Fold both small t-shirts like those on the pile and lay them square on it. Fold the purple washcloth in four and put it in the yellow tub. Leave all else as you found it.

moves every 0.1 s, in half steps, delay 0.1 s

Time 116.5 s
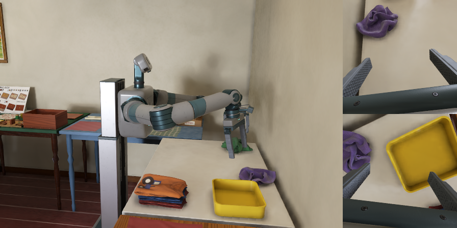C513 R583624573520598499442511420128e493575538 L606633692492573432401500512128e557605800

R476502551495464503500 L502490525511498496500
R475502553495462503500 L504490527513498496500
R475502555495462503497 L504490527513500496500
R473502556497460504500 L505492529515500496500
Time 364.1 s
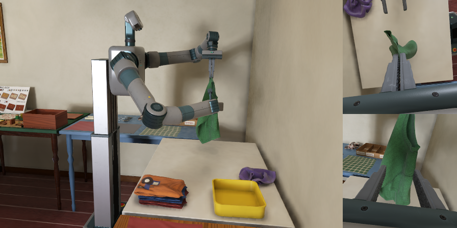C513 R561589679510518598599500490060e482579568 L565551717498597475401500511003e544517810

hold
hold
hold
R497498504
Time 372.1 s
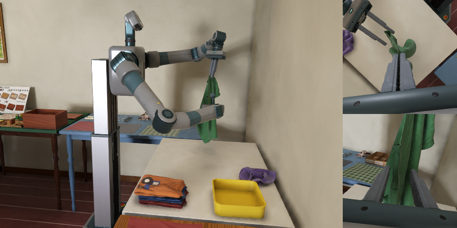C513 R561594700497509600600500503040e493590584 L565551718482597481428500570003e546515804

R498498502
R498498502500500500489
hold
R498498502500500500489
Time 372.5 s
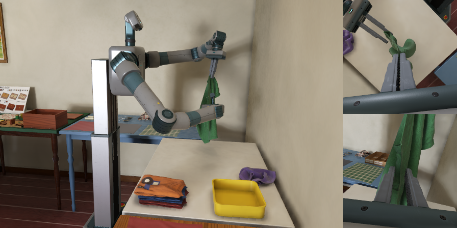C513 R561594700497509600600500503022e493590585 L565551718482597481428500570003e546515804

hold
R498498500500500500495
R496498499500500500495
hold
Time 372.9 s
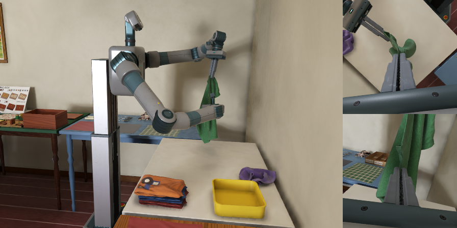C513 R561594700497509600600500503003e493590585 L565551718482597481428500570003e546515804

hold
R498498502
hold
hold
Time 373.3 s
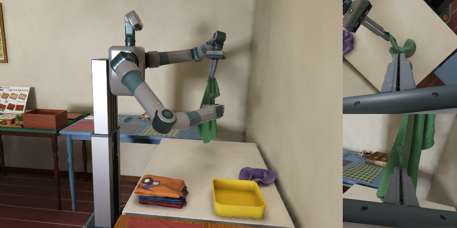C513 R561594700497509600600500503003e493590584 L565551718482597481428500570003e546515804

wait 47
B496500500
B486501500
B471503500
B456505501
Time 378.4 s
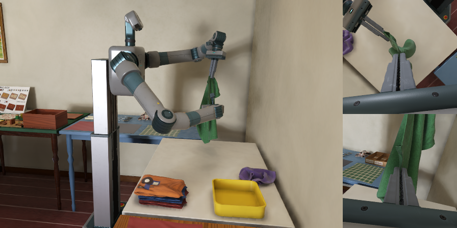C513 R560594700496509600600500504003e491590585 L564551718482596481428500570003e544515804

L483490505500500498500 B445506501
B439506501
B438506500
B442505500
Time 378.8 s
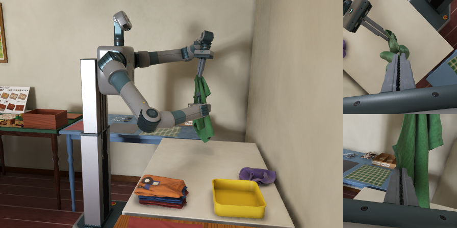C513 R538593705496509600600499504003e470590589 L542550723482597481428500569003e524514809

B451505500
B464504501
B480502501
hold
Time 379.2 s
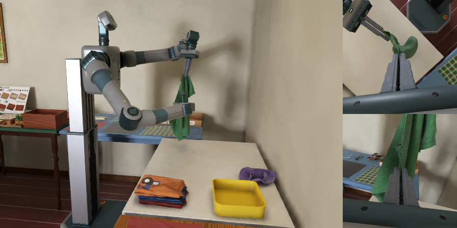C513 R518593710496509600600499504003e451590594 L522550727482597481428500569003e503515813

hold
hold
hold
hold
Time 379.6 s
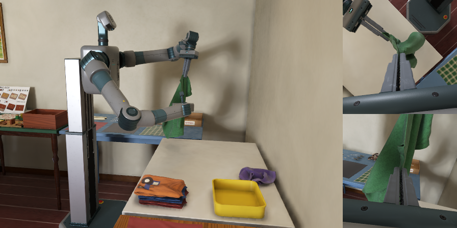C513 R518594710496509600600500504003e449590595 L522552727482597482428500569003e502515813

hold
hold
hold
hold
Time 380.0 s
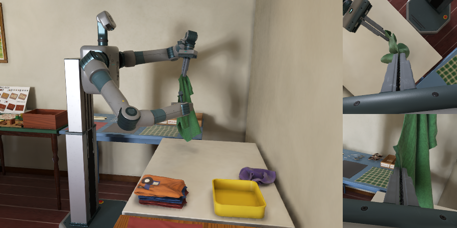C513 R516593710496509600600499504003e449590594 L520550728482597481428500569003e501514814

hold
hold
hold
L496498501
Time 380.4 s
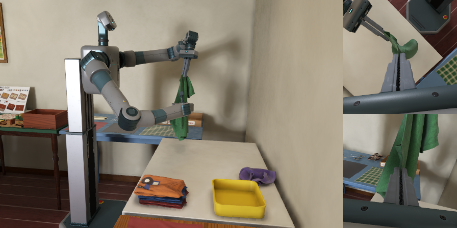C513 R517594710496509600600500504003e449590594 L521551728482597482428500569003e502514814

hold
hold
hold
hold
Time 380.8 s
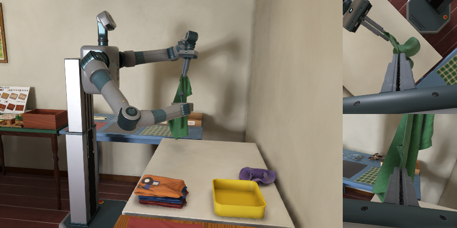C513 R517594710496509600600500504003e449590594 L521551728482597481428500569003e502514814

hold
hold
hold
hold
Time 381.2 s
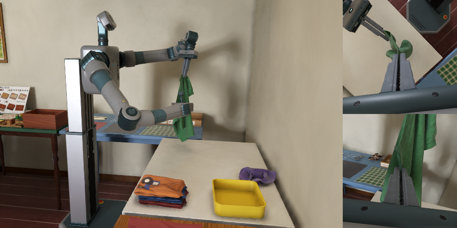C513 R517594710496509600600500504003e449590594 L521551728482597482428500569003e502514814

hold
hold
hold
R509492493494502497500 L510494502498498498500
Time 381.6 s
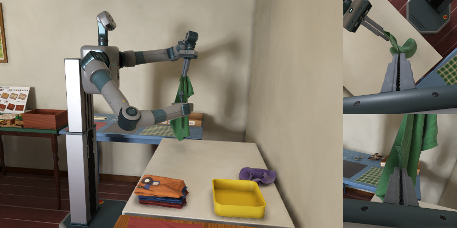C513 R517594710496509600600500504003e449590594 L521551728482597482428500569003e502514814

R522486487488504496500 L522490501499494496500
R537478482483506493500 L536488504497492491500
R542476478481508493500 L542488503498490489500
R548472475479510493500 L548486504498490489500
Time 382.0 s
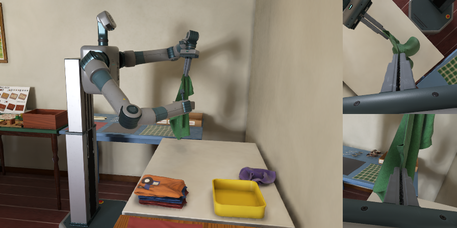C513 R520592708498514599600498502003e451586593 L524550728485597480426502567003e501514814

R551468474477510492500 L552484504498488489500
R555466472475510490500 L556484503498486488500
R557466471473510490500 L560486504496486487500
R562462469471512489500 L564486502496486485500
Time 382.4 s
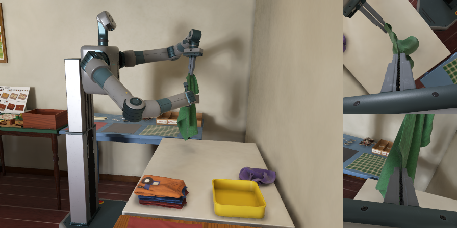C513 R529587704505527596600493497003e457576590 L534548728492597478422507562003e502513813

R564460468469512489500 L566484502496486485500
R568456466469512489500 L568484503497484483500e502488490
R570456467468512487500 L570484503495484483500e501490492
R572452467468514487500 L573486501495482483500e502488490
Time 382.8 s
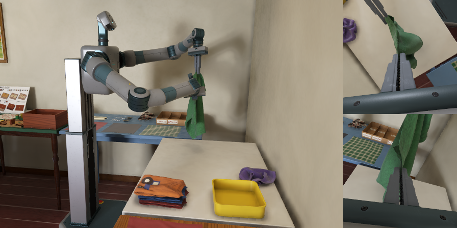C513 R541581698513542590599486492003e463563588 L545546728502597476418515555003e502511812

R572450467468514487500 L573486499495482483500e504492485
R574450467465514488500 L575486500497482483500
R574450467465514488500 L575488498497484483500
R576448468466514486500 L575488498497484483500
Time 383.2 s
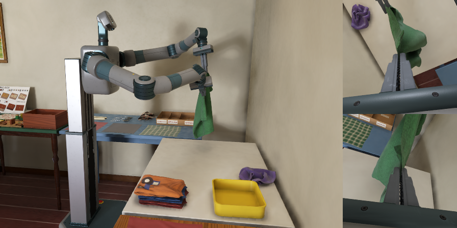C513 R553573692523557579597477488003e470549589 L559544728513596474414524546003e502509810

R576448470466514486500 L575490498495482483500
R576446470466514486500 L575490498495482483500
R573446471466516486500 L576490496495482483500
R573446473466516486500 L574490494495482483500
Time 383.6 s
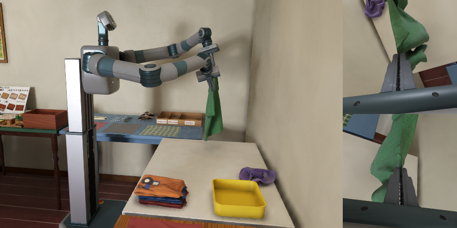C513 R567565686533570563594468486003e476535595 L572542728525593473413533536003e503509807

R571448475468514487500 L572490493497482483500
R571448475468514487500 L568492493497484483500
R569450476470512487500 L566492492497484483500
R564452478469512489500 L564492492496484485500e508498461
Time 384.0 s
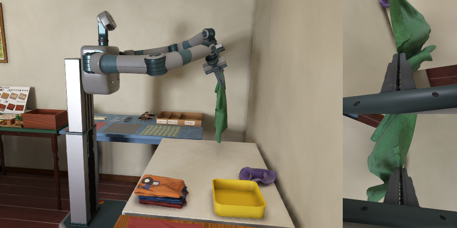C513 R580556682543577546590458486003e482523603 L585541726536590474413542526003e505509801

R562452481471512489500 L562492492496486485500e509496459
R557454483473512490500 L558492491496486485500
R555456484473512490500 L554494490496488485500
R551460484475510490500 L550494490496488487500
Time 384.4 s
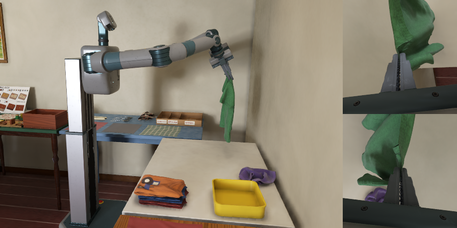C513 R592548678551581529586451488003e487513614 L597540725545586476415549518003e506508796

R547462487477510490500 L546494491498488489500
R540466488481508491500 L542494490498490489500
R534470489483508493500 L533496493497490491500
R521478493 L521496495499494494500
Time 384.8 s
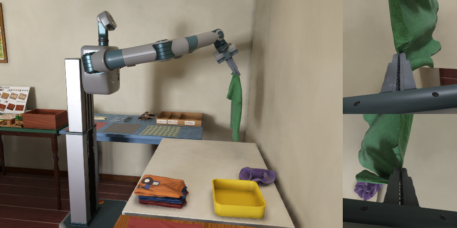C513 R601542676556582515583445490003e490506625 L606540723552583478417555511003e507509790

R509488497492502497500
hold
hold
hold
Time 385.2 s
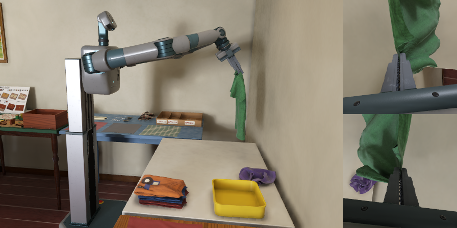C513 R604539675558581509582443492003e491504630 L609540723554581479418557509003e507509788

hold
L496498499
R496498499 L496498497
hold
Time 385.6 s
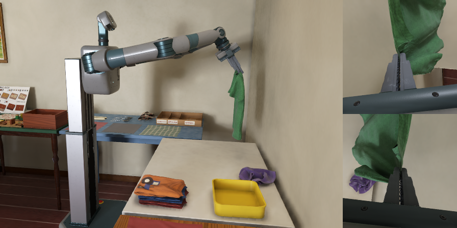C513 R604539675558581509582443492003e491504630 L609540723554581479418557509003e507509788

R494498497
hold
hold
hold
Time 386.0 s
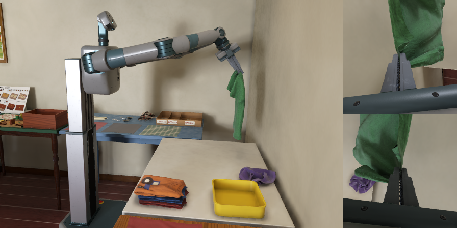C513 R604539675558581509581443492003e490504630 L609540722554581479418557509003e507509787

R496498501
hold
hold
hold
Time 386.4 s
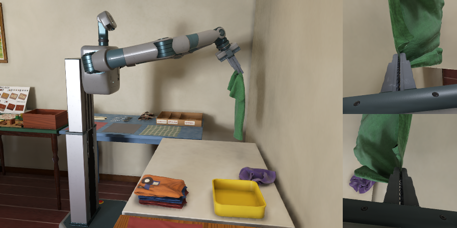C513 R604539675558581509582443492003e490504630 L609540722554581479418557509003e507509787

R496502499 L494502499
R496514499e502516511 L494514499e502516490
R496532499e502532511 L496532499e501534492
R496550499e503548509 L498550500e501550492
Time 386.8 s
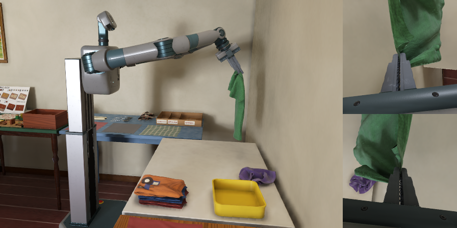C513 R604540675558581509581443492003e490504629 L609540722554581479418557509003e507509788

R496552499e503554509 L498552500e501552492
R496550499e503554509 L498550502e501552492
R496542499e502550511 L496542501e502548490
R494538499e504546513 L494538501e502546490
